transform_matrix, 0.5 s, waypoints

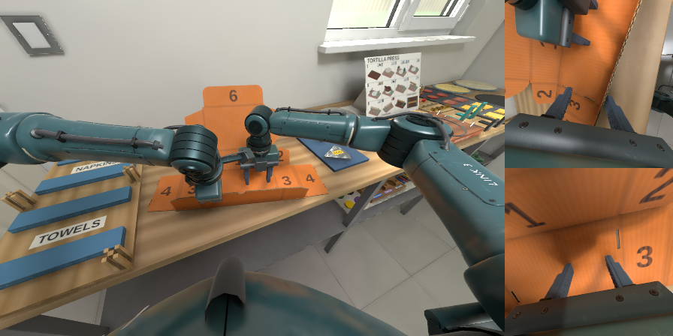R 492 -67 15, 1 0 -100, 4 -100 0, 59. L 418 56 79, 46 1 -89, -89 -3 -46, 60. Base. Camera 110 -9 415, 74 -8 -67, -11 -99 0
right matrix: 0.999 0.042 0.010 0.492 0.042 -0.999 0.000 -0.067 0.010 0.000 -1.000 0.015; gripper: 0.059
left matrix: 0.031 -0.889 0.457 0.418 -0.999 -0.031 0.007 0.056 0.008 -0.457 -0.890 0.079; gripper: 0.060
base: 0.000 0.000 0.000

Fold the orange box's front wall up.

right matrix: 0.999 0.048 0.002 0.490 0.048 -0.999 -0.002 -0.068 0.002 0.002 -1.000 0.005; gripper: 0.060
left matrix: 0.036 -0.886 0.462 0.464 -0.999 -0.036 0.008 0.058 0.010 -0.462 -0.887 0.056
